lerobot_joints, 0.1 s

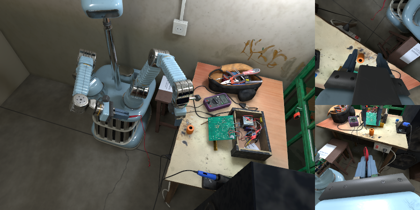R joints -72 48 -57 69 82 89 78, 394 267 884, -31 82 -48, 88 44 17, 8. L joints 16 -3 -10 71 -19 103 -98, 323 503 875, 0 -1 -100, -91 -42 0, 58. Torso joints 238. Camera 864 540 1729, -56 -14 -82, -29 96 4
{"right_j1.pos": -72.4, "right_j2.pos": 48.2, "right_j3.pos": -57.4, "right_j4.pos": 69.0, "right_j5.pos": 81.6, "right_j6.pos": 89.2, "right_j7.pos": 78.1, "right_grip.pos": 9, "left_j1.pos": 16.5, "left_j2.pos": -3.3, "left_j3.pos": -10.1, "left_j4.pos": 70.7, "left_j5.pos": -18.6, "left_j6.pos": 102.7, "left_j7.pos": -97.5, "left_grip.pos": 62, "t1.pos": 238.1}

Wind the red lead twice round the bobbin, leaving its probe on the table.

{"right_j1.pos": -73.2, "right_j2.pos": 44.8, "right_j3.pos": -58.9, "right_j4.pos": 75.0, "right_j5.pos": 80.3, "right_j6.pos": 88.3, "right_j7.pos": 67.8, "right_grip.pos": 0, "left_j1.pos": 20.9, "left_j2.pos": -0.3, "left_j3.pos": -15.3, "left_j4.pos": 67.3, "left_j5.pos": -16.6, "left_j6.pos": 100.5, "left_j7.pos": -106.0, "left_grip.pos": 62, "t1.pos": 238.1}
